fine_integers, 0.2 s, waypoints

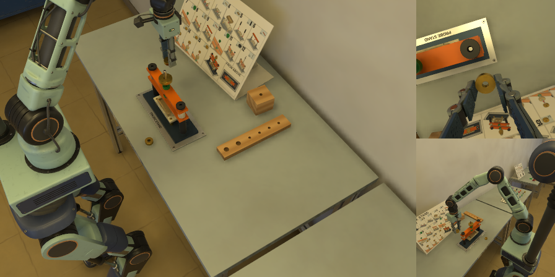R 496 203 161, 0 1 -100, 2 100 1, 34. Base. Camera 70 -792 1168, 29 51 -81, 86 -51 -1
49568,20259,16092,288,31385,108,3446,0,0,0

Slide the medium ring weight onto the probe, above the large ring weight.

48081,16621,20477,163,31494,63,2610,23,-1,0
